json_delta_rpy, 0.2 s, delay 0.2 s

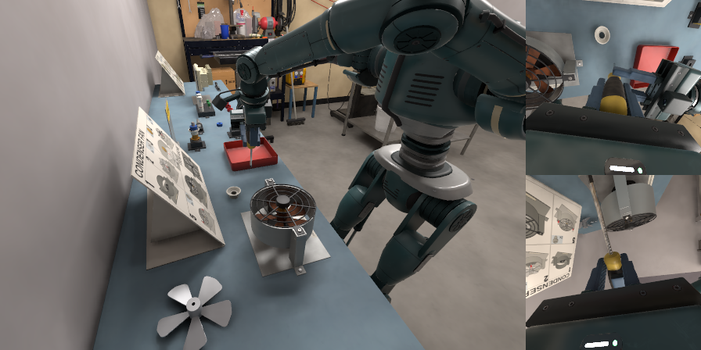R 469 -145 200, 18 92 -35, -98 19 -1, 27. L 468 -131 221, -6 -33 -94, -17 -93 34, 31. Base. Camera 637 464 508, -26 -79 -56, -95 32 0

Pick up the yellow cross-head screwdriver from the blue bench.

{"right": {"position": {"x": 0.6, "y": 0.3, "z": 0.0}, "rotation": {"roll": 0.2, "pitch": -0.1, "yaw": 0.4}, "grip": 0.59}, "left": {"grip": 0.00}}
